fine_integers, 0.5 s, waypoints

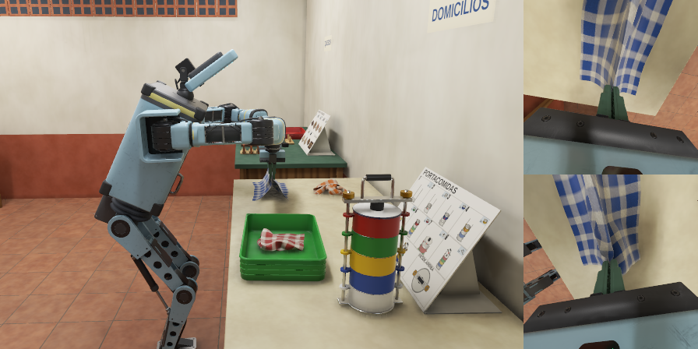R 475 47 101, 0 1 -100, 100 -6 0, 2. L 490 268 102, 0 0 -100, -100 7 0, 2. Base. Camera 264 -1730 580, 9 96 -25, 100 -9 0
47535,4689,10113,-22796,-21476,-56,225,49034,26823,10223,-21450,22936,-44,210,0,0,0

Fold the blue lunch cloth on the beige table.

48248,3125,15459,-22896,-21494,-54,54,49640,25370,15577,-21456,22924,-107,31,-40,-33,-2
